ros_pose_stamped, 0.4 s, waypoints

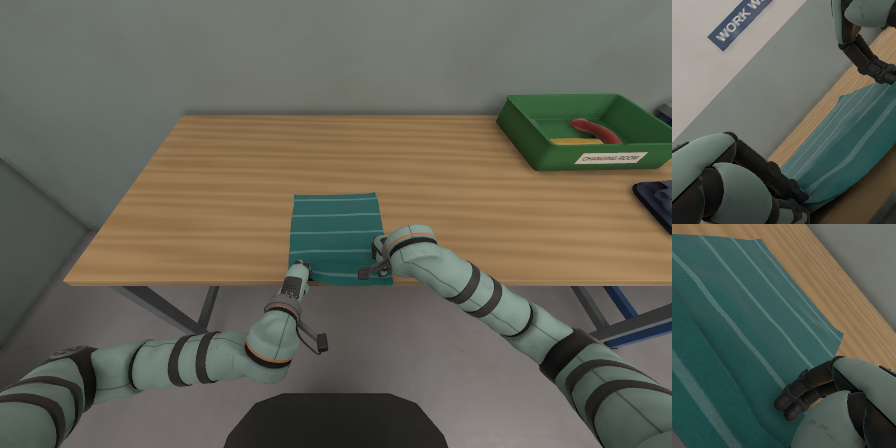R 445 -101 15, -9 0 -100, 99 9 -9, 40, tips 13 13 105, 17 66 105, 3 66 105. L 415 67 22, 54 -7 -84, -83 10 -54, 0, tips 13 -33 106, 21 -42 105, 4 -42 106. Base. Head 0 43. Camera 151 0 540, 62 0 -78, 0 -100 0
right_pose: {position: {x: 0.4448, y: -0.1011, z: 0.0154}, orientation: {x: -0.673, y: -0.739, z: 0.030, w: 0.031}}
right_gripper: {position: 0.0398}
right_thumb: {thumb_x: 0.0128, thumb_y: 0.0132, thumb_z: 0.1046}
right_index: {index_x: 0.0173, index_y: 0.0655, index_z: 0.1051}
right_middle: {middle_x: 0.0034, middle_y: 0.0657, middle_z: 0.1053}
left_pose: {position: {x: 0.4152, y: 0.0673, z: 0.0220}, orientation: {x: -0.635, y: 0.718, z: -0.212, w: 0.188}}
left_gripper: {position: 0.0000}
left_thumb: {thumb_x: 0.0127, thumb_y: -0.0328, thumb_z: 0.1060}
left_index: {index_x: 0.0206, index_y: -0.0415, index_z: 0.1054}
left_middle: {middle_x: 0.0036, middle_y: -0.0420, middle_z: 0.1061}
base: {forward: 0.0000, left: 0.0000, turn_left: 0.000}
head: {pan: -0.001, tilt: 0.752}

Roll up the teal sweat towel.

right_pose: {position: {x: 0.4479, y: -0.0952, z: 0.0218}, orientation: {x: -0.670, y: -0.742, z: 0.027, w: 0.028}}
right_gripper: {position: 0.0489}
right_thumb: {thumb_x: 0.0128, thumb_y: 0.0089, thumb_z: 0.1046}
right_index: {index_x: 0.0173, index_y: 0.0695, index_z: 0.1050}
right_middle: {middle_x: 0.0044, middle_y: 0.0719, middle_z: 0.1052}
left_pose: {position: {x: 0.4153, y: 0.0674, z: 0.0220}, orientation: {x: -0.635, y: 0.718, z: -0.212, w: 0.188}}
left_gripper: {position: 0.0002}
left_thumb: {thumb_x: 0.0143, thumb_y: -0.0542, thumb_z: 0.0980}
left_index: {index_x: 0.0161, index_y: -0.0293, index_z: 0.0998}
left_middle: {middle_x: 0.0041, middle_y: -0.0356, middle_z: 0.1032}
base: {forward: -0.0002, left: 0.0000, turn_left: 0.000}
